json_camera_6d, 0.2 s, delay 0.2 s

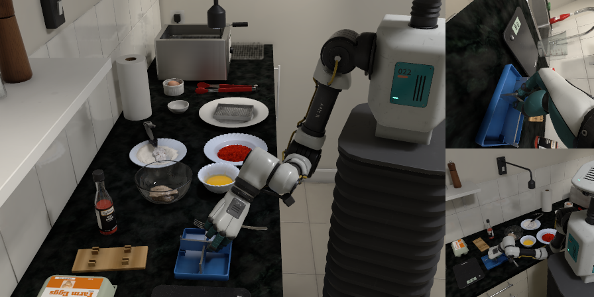R -17 233 1147, -46 68 57, -27 50 -82, 0, tips 14 38 125, 24 50 125, 6 54 125, -10 43 56, -22 42 51. Base. Camera 818, -3 -87 -50
{"arm": {"position": [-0.017, 0.233, 1.147], "rotation": [0.845, 0.533, 0.044, -0.272, 0.500, -0.822], "gripper": 0.000, "thumb": [0.014, 0.038, 0.125], "index": [0.024, 0.050, 0.125], "middle": [0.006, 0.054, 0.125], "ring": [-0.010, 0.043, 0.056], "little": [-0.022, 0.042, 0.051]}, "base": [0.000, 0.000, 0.000]}

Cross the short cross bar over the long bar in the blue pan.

{"arm": {"position": [-0.017, 0.232, 1.149], "rotation": [0.838, 0.545, 0.010, -0.271, 0.432, -0.860], "gripper": 0.000, "thumb": [0.023, 0.068, 0.111], "index": [0.021, 0.040, 0.121], "middle": [0.005, 0.044, 0.120], "ring": [-0.010, 0.043, 0.056], "little": [-0.021, 0.042, 0.051]}, "base": [0.000, 0.000, 0.000]}
